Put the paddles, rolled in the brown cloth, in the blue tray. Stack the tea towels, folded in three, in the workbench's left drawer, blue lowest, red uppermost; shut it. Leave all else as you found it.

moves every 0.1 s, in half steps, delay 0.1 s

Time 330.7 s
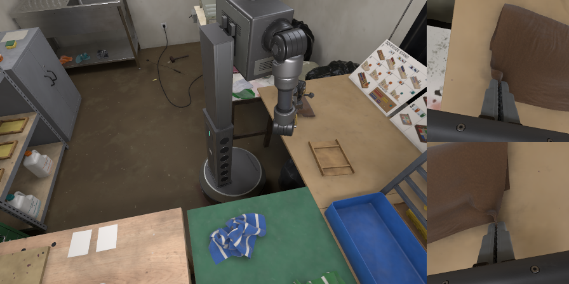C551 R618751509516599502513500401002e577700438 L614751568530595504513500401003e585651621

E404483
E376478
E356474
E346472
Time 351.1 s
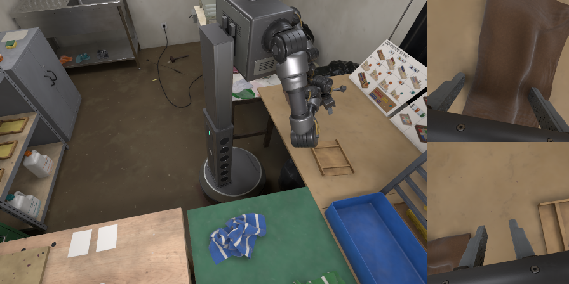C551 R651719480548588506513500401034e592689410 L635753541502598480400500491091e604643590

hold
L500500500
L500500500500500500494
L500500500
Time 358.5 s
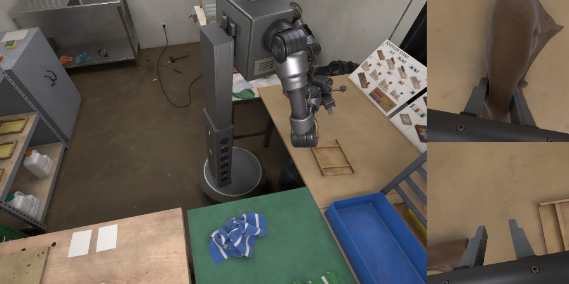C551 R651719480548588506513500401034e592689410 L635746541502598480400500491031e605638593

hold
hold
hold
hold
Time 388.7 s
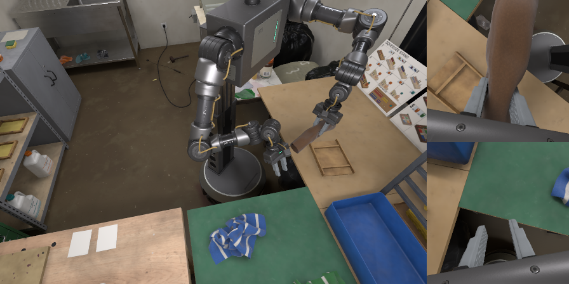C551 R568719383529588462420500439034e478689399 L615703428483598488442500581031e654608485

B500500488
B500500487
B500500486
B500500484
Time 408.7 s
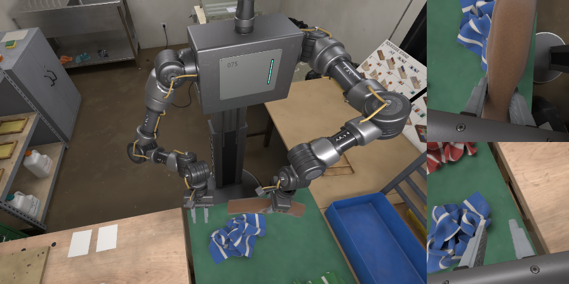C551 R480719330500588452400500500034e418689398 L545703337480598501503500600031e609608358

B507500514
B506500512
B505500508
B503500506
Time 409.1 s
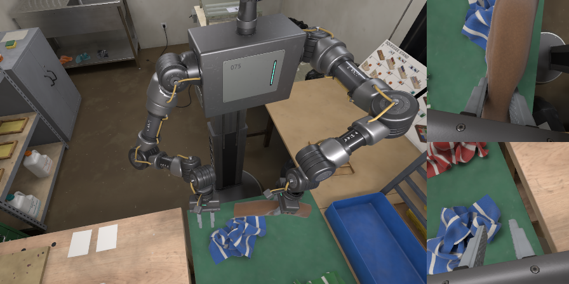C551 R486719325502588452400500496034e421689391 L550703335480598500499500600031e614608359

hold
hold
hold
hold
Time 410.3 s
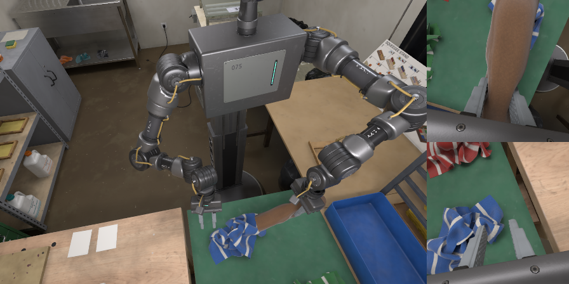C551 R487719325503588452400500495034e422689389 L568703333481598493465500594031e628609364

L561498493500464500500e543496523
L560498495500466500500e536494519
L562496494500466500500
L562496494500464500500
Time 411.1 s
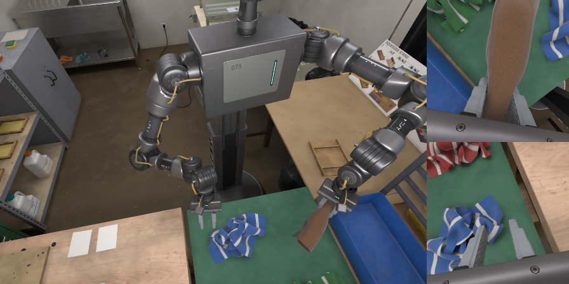C551 R487719325503588452400500495034e422689389 L595702330487598485422500563031e646609376

L584500477500466500500e530494526
L589502475500464500500
L592500473498464499500
L591502475498464499500
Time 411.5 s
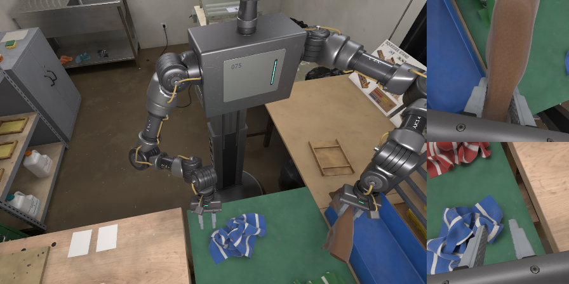C551 R487719325503588452400500495034e422688389 L613703326492598482408500540031e652609381

L590500473500464500500
L590500473500464500500
L590500473500466500500
R500500500 L592500473498466499500
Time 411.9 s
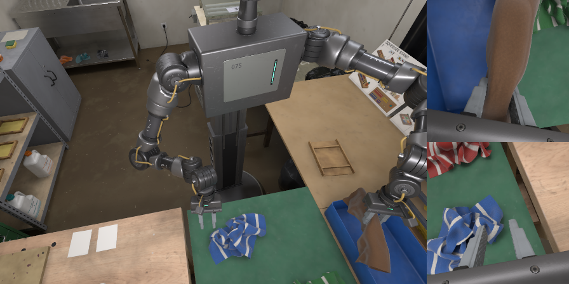C551 R487719325503588452400500495034e422688389 L633703320497598481401500514031e656610385

L589502475499466498500e498500499
L589502475501464498500
L583498475500466500500
L548498485498480499500
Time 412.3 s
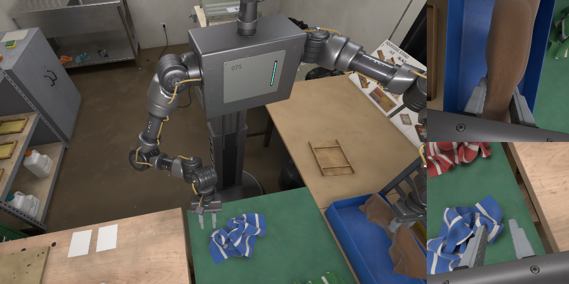C551 R487719325503588452400500495034e422689389 L653703314502598481401500488031e656611384

L516500496
L500498500
L498498501500500500500
hold
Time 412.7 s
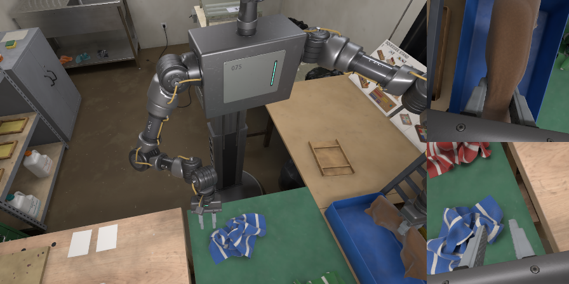C551 R487719325503588452400500495034e422689389 L657703313503598480402500482031e655612384

hold
hold
hold
hold
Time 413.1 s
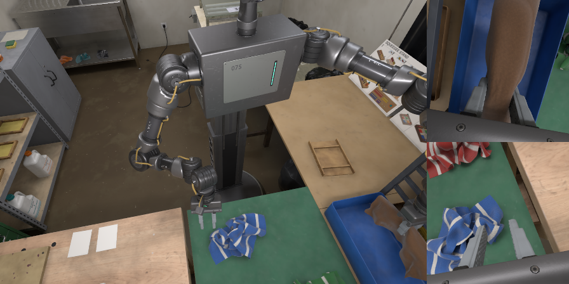C551 R487719325503588452400500495034e422689389 L657703313503598480402500482031e655612384

hold
L500498500
hold
L502500501501500498500
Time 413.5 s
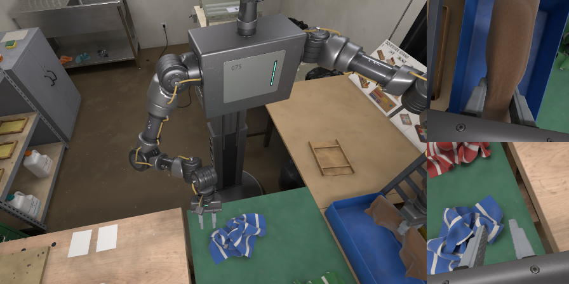C551 R487719325503588452400500495034e422689389 L657703313503598480402500482031e655612384

L512516502501500490500
L523536501504500480500
L527546500506500475500
L527544500504500474500
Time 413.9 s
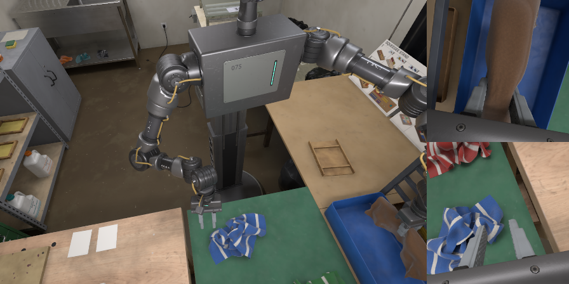C551 R487719325503588452400500495034e422689389 L661710313515597483402512482031e651616380

L529546502504500472500
L527544502504500474500
L520542502504500478500
L512542502503500482500
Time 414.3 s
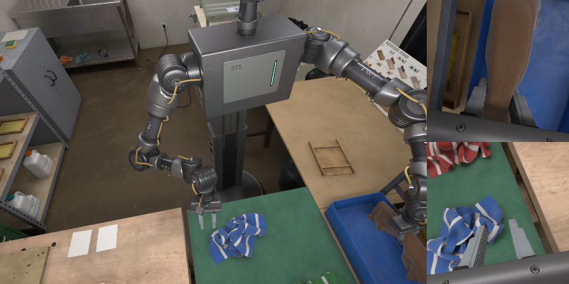C551 R487719325503588452400500495034e422689389 L666720313533594486406530483031e644623375

L508540500502500486500
L506540500502500488500
L504540499502500488500
L504540501502500486500
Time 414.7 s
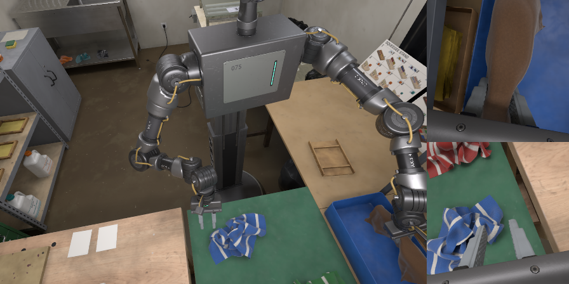C551 R487719325503588452400500495034e422689389 L668729313542590488410540484031e636632372

L500536500
L496532501
L493530502
L491530502
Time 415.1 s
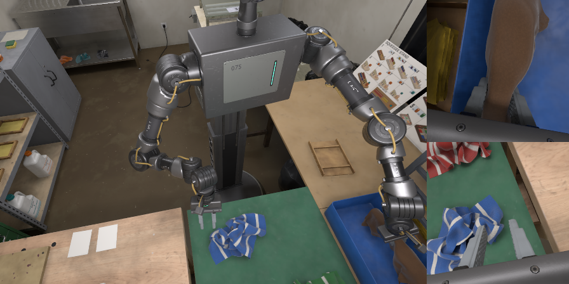C551 R487719325503588452400500495034e422689389 L668736313545589489411543484031e630638371

L486526498
L484518497
L480516498499500502500
L482516497
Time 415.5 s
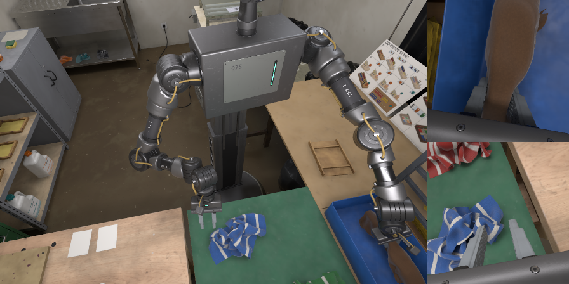C551 R487719325503588452400500495034e422689389 L664741313544589488411542484031e624644371

L482518497499500504500
L482518499
L482514499499500504500
L482514499498500506500
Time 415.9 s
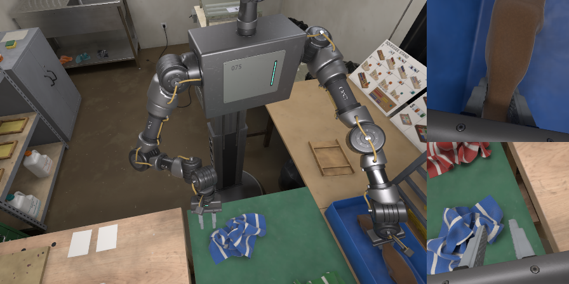C551 R487719325503588452400500495034e422689389 L660745312542590488410540484031e619648371

L484512499498500508500
L482510499498500508500
L482508497498500508500
L482510497500500508500
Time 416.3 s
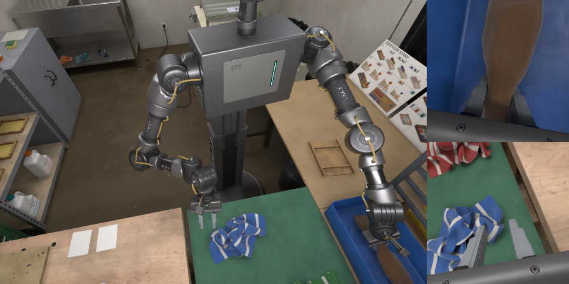C551 R487719325503588452400500495034e422689389 L657747312538592487408535483031e620649371

L488506498
L496502501499500502500
L500500500
hold
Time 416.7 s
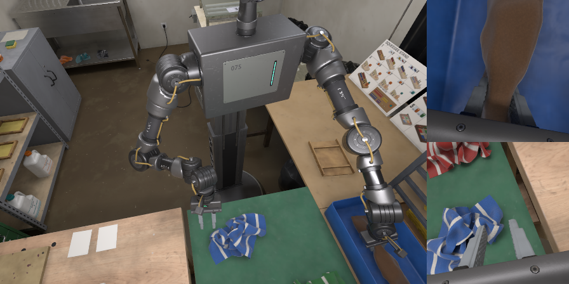C551 R487719325503588452400500495034e422689389 L655749312535593486407532483031e618650371

hold
hold
hold
L496502501e487506500
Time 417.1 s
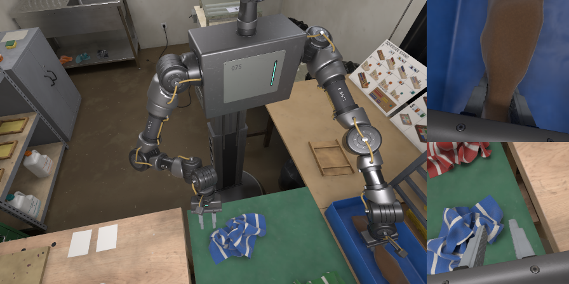C551 R487719325503588452400500495034e422689389 L655749312534593486407532483031e618650371

L496504501499500502500e485508500
L494506500499500504500e489506501
L494506498499500504500e496504501
hold
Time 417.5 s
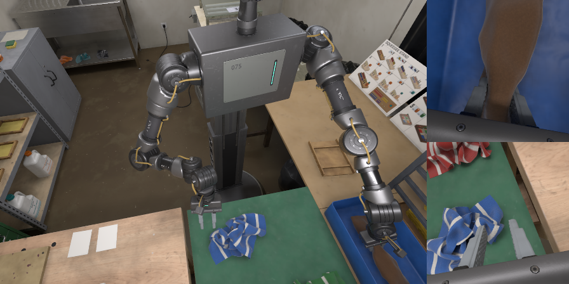C551 R487719325503588452400500495034e422689389 L654750312532594486406530483031e616651371

L501500498499500502510
L500498500499500502508
L500500500500500500500
hold
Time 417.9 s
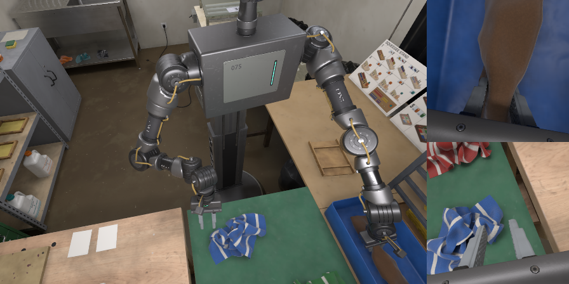C551 R487719325503588452400500495034e422689389 L654750312532594486406529483039e615651371

R500500500 L498500501500500500505
hold
L500498500499500502511
hold
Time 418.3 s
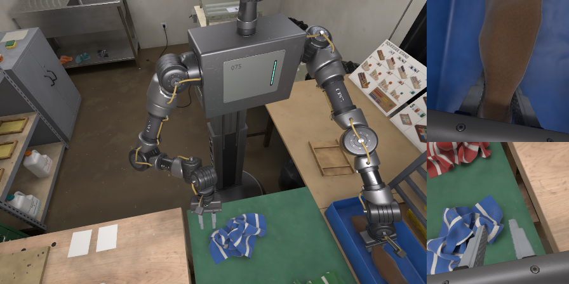C551 R487719325503588452400500495034e422689389 L653750312532594486406529483046e616651371

L502498501499500502507
L500498500499500504500
L498496499499500504507
L500496500
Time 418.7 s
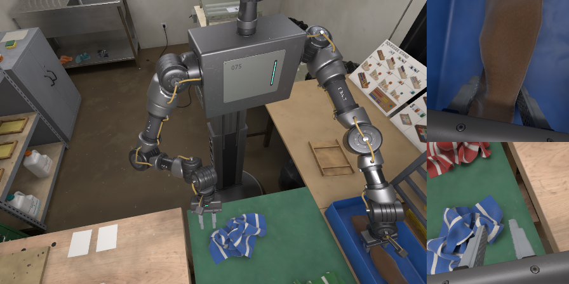C551 R487719325503588452400500495034e422689389 L654749312530594485405527482064e620649372

L498494499501500502504
L498484501501500504500
L496474499499500504504
L498468499
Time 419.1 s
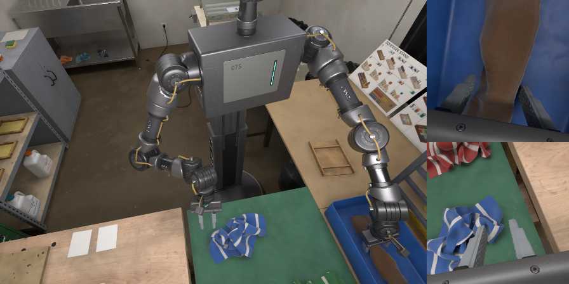C551 R487719325503588452400500495034e422689389 L653747312528595485405525482072e623647372

L493466502499500502500
L491452510500500506500
L490436518500500508500
L490426520498500508500e572434524
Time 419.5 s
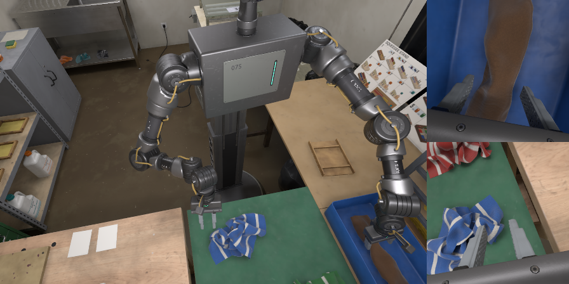C551 R487719325503588452400500495034e422689389 L652738313525596485404522482072e634639374

L489428522500500508500
L489428524500500508500
L490432520500500508500
L494458513
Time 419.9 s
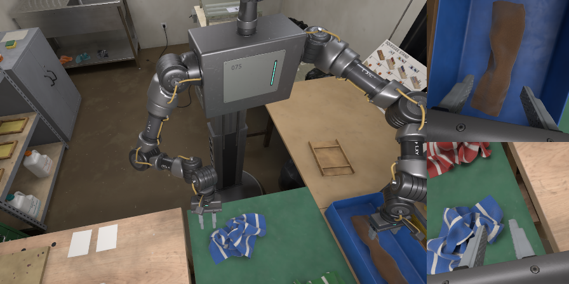C551 R487719325503588452400500495034e422689389 L649722317520597483403517482072e648626380

L496486505
hold
hold
hold
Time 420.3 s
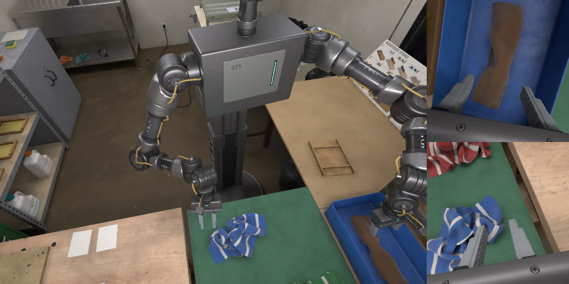C551 R487719325503588452400500495034e422689389 L649718318518597483403515482072e651622382

L461498492497500503497
L421494484494498506495
L402490479494498506500e470500474
L403490477494498506497e468498474
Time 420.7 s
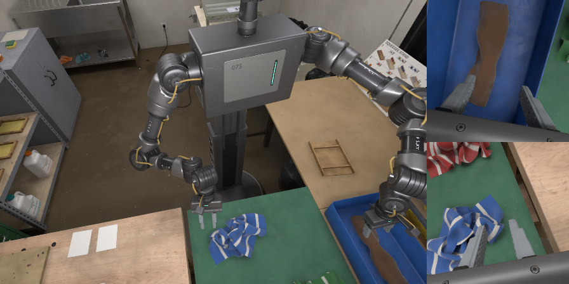C551 R487719325502588452400500495034e422689389 L638718316516597481403512481067e649623380

L404492477494498506500e468502476
L406492480493498508500e466506475
L406490480493498508500e462504474
L408492480494500506496
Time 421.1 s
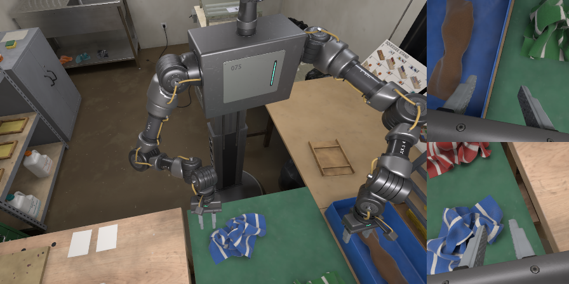C551 R487719325503588452400500495034e422689389 L615715311510596476402505479064e640624373

L404492479492500506500
L410492481494498506500
L443496487496500505500
L480498496
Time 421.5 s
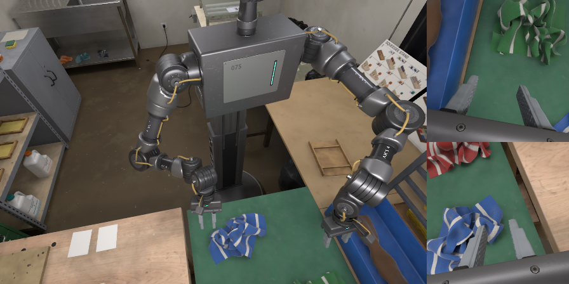C551 R487719325503588452400500495034e422689389 L597714307507596472402500478060e632625369

L502500501
L504500501
L504500501
L498500499
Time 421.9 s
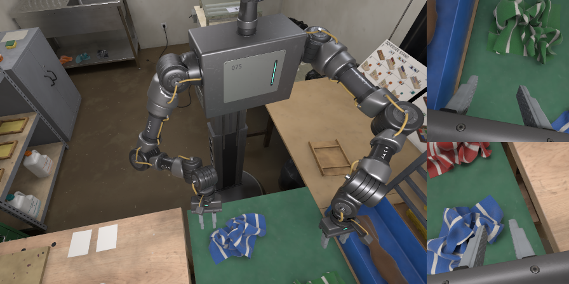C551 R487719325502588452400500495034e422689389 L597714307506596471402500478060e631626368

L504502522496498499497
L512506562492498498500e548504529
L523508590489498497500e568510546
L526508600487496496500e567512549
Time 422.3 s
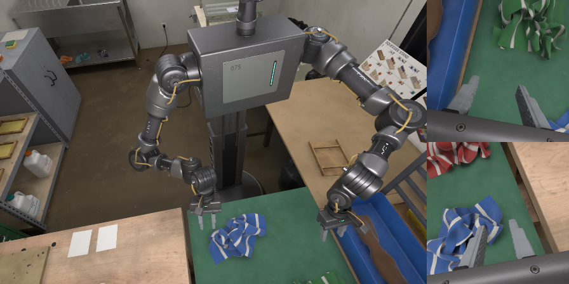C551 R487719324503588452400500495034e422689389 L598715315508594468403500477057e637626371

L526510602488496498496e560516551
L521510596488496498500e552516549
L522510594489496497500
R498500499 L522510594489496497500
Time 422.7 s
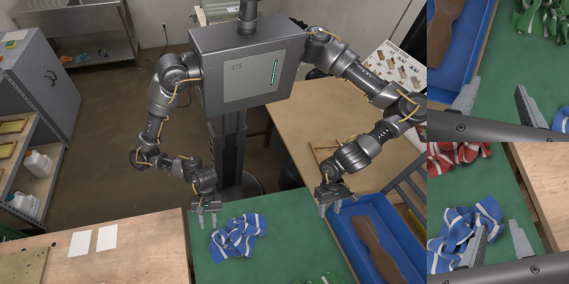C551 R487719325503588452400500495034e422689389 L605717340511590458403500474053e652630385

L522510594489496497497
L522512599489496497500
L517508576490498497500e522544551
L509504534e510534535
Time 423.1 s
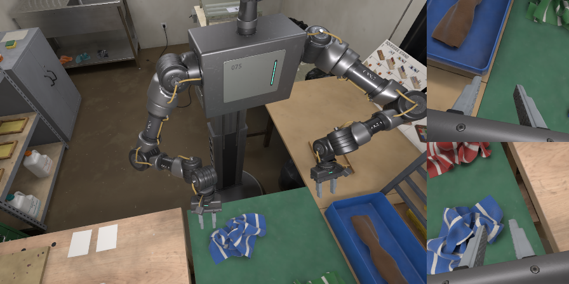C551 R487719325503588452400500495034e422689389 L609719358514586451404500472050e658635393

hold
hold
hold
hold
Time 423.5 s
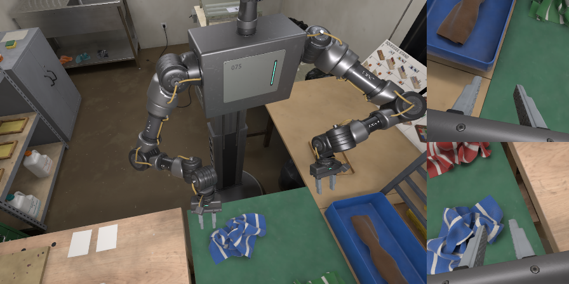C551 R487719325503588452400500495034e422689389 L609719360515586450404500472050e659639397

hold
Le500518513
Le501534525
Le500540529
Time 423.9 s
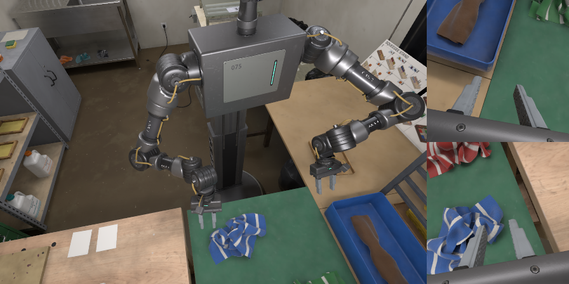C551 R487719325503588452400500495034e422689389 L609719360515586450404500472050e659643400

L500500500e496540526
Le494540525
Le494530521
hold
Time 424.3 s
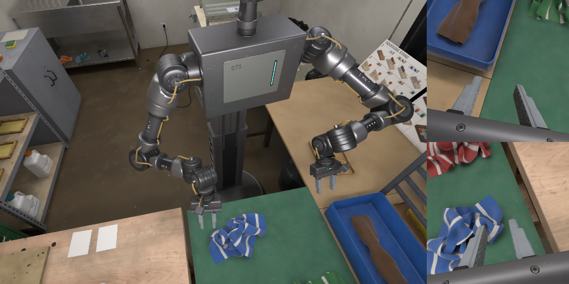C551 R487719325503588452400500495034e422689389 L609719360514586451404500472050e659649404

L500500500
hold
hold
B496500505
B486500516
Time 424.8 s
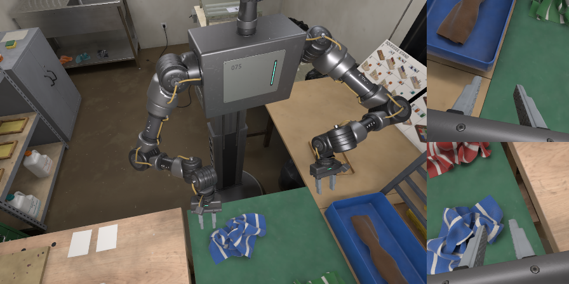C551 R487719325503588452400500495034e422689389 L609719360515586450404500472050e659651405

B472499531
B458498546
R500492513 L499494515 B448497556
R501494509 B442497562
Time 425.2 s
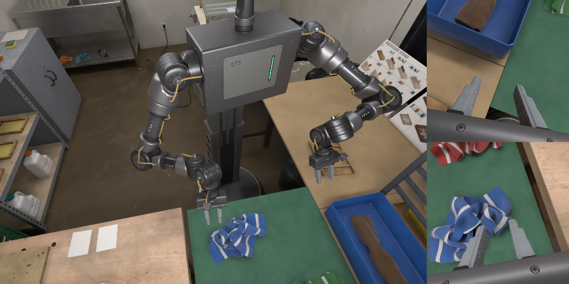C551 R496719334508588453401500484034e425689392 L614720382520586453408500461050e657651441

L498496505498500499500 B443497561
B446497558
B454498550
B466499536
